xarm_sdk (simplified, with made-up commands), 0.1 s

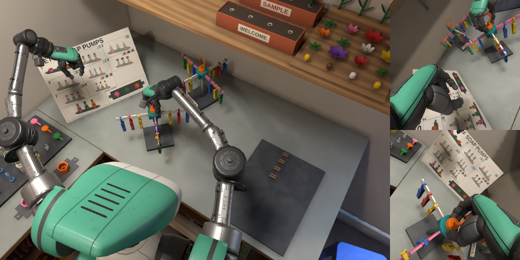R 585 185 208, 0 0 -100, 47 89 0, 23, tips 15 26 124, 21 65 125, 4 64 126, -13 60 122, -28 62 109. L 576 499 291, 0 0 -100, -71 71 0, 9, tips 15 -30 124, 15 -65 126, 7 -43 74, -10 -41 66, -22 -39 60. Base. Camera -103 -246 1181, 54 20 -82, 35 -94 0
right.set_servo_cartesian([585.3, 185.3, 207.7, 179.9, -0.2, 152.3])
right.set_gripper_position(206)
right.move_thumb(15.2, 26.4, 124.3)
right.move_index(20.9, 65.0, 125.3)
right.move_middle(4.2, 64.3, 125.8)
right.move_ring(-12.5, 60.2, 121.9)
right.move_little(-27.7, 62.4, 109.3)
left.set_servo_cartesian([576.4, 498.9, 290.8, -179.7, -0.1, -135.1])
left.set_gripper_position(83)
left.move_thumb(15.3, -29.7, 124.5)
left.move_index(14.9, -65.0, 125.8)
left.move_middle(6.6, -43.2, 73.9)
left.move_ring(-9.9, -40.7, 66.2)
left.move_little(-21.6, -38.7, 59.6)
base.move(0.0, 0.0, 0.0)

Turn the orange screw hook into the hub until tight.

right.set_servo_cartesian([584.6, 185.5, 208.3, 179.9, -0.2, 131.3])
right.set_gripper_position(65)
right.move_thumb(16.2, 43.4, 119.3)
right.move_index(20.8, 57.4, 123.5)
right.move_middle(4.6, 60.6, 124.3)
right.move_ring(-12.5, 60.0, 121.9)
right.move_little(-27.6, 61.4, 109.3)
left.set_servo_cartesian([576.2, 498.7, 291.2, -179.8, -0.1, -135.0])
left.move_thumb(15.6, -29.5, 124.4)
left.move_index(14.7, -63.9, 125.8)
left.move_middle(6.5, -43.4, 73.7)
left.move_ring(-10.0, -40.8, 65.7)
left.move_little(-21.1, -39.2, 59.3)
base.move(-0.1, -0.2, 0.0)
